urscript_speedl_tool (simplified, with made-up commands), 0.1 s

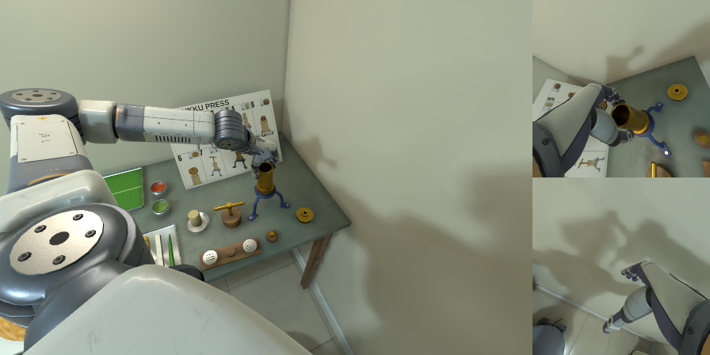R 306 169 -17, 0 100 0, 93 0 37, 96, tips 15 -12 123, 21 106 124, 4 106 125, -13 107 122, -28 104 102. L -6 501 496, 0 100 0, -67 0 -74, 53, tips 15 -13 125, 24 -81 126, 7 -80 125, -10 -40 66, -21 -39 60. Base. Head 39 47. Camera 685, 0 74 68, 100 0 0

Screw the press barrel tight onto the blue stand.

right: speedl(in_tool([0.000, 0.000, 0.000, 0.00, 0.00, 0.00]), a=5)
right: rq_move(0)
right: set_thumb([0.000, 0.000, 0.000])
right: set_index([0.000, 0.000, 0.000])
right: set_middle([0.000, 0.000, 0.000])
right: set_ring([0.000, 0.000, 0.000])
right: set_little([0.000, 0.000, 0.000])
left: speedl(in_tool([-0.005, 0.001, 0.007, 0.01, 0.01, -1.80]), a=5)
left: rq_move(115)
left: set_thumb([0.000, 0.000, 0.000])
left: set_index([0.000, 0.000, 0.000])
left: set_middle([0.000, 0.000, 0.000])
left: set_ring([0.000, 0.000, 0.000])
left: set_little([0.000, 0.000, 0.000])
set_base([0.000, 0.000, 0.00])
set_head([0.00, 0.00])
